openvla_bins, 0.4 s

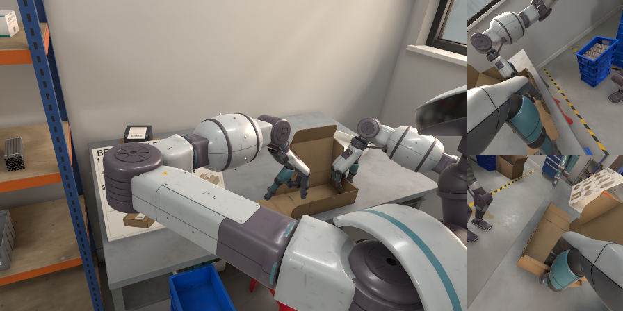R 449 121 1344, 14 82 56, -94 29 -20, 0, tips 22 46 153, 24 74 155, 9 55 82. L 176 131 1091, -22 87 44, -91 -2 -41, 84, tips 21 14 152, 22 -127 154, 8 -54 93. Base. Camera 800, 6 -86 -51

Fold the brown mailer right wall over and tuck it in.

128 125 127 129 127 129 0 128 128 128 128 128 128 128 128 129 128 128 128 128 128 128 180 128 128 128 128 128 128 128 128 128 128 128 128
